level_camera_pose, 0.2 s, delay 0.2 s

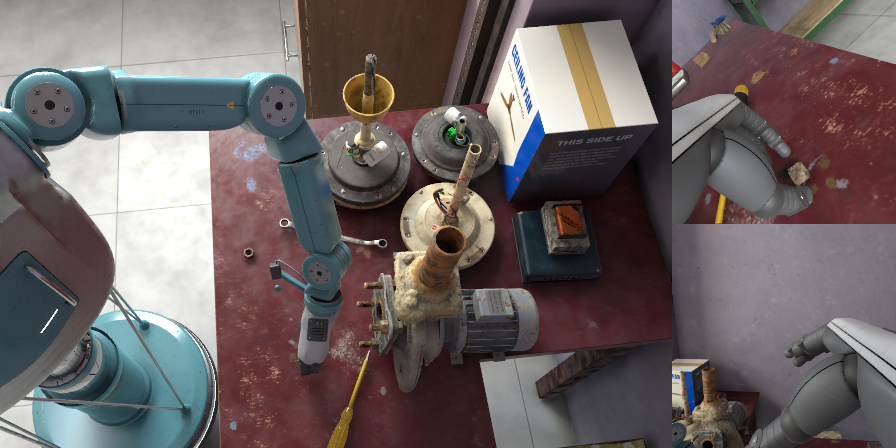R -272 700 -6, 40 60 69, 90 -40 -17, 96, tips 15 -12 123, 21 106 124, 4 106 125. L -51 1228 298, -11 99 1, 3 0 100, 23, tips 15 -21 124, 15 -73 125, 6 -44 75. Camera 1256, 0 91 41, 100 0 0
R432675248540560569590460483096t500500500i500500500m500500500 L487807325489599501503500600023t500500500i500500500m500500500

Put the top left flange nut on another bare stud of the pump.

L487810325490599501503500600023t500499500
